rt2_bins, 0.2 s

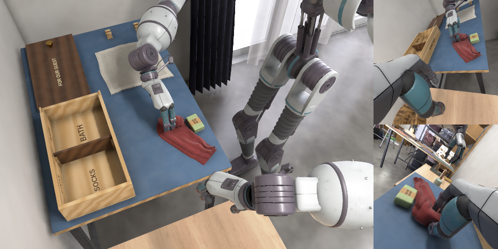R 493 -61 29, 4 27 -96, 16 95 27, 28, tips 21 32 154, 30 80 155, 6 80 154. L 529 343 150, 0 -1 -100, -46 89 0, 52, tips 21 -22 153, 30 -94 154, 6 -94 154. Camera 809 629 1038, -30 -51 -80, -86 50 0

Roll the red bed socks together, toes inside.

0 128 128 127 135 127 126 217 128 131 128 128 125 128 128 126 128 128 128 128 128 128 128 143 128 128 128 128 128 128 128 128 128
